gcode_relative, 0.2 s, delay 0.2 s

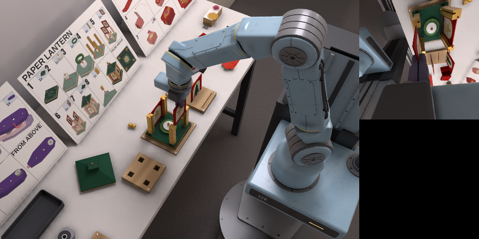R 138 -381 1046, 0 0 -100, 1 -100 0, 1. Camera 749 -24 1989, -49 -29 -82, -51 86 0

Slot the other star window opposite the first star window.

G91 G1 X0.1 Y-0.4 Z-28.8 A0.0 B0.0 C0.0 S0.0
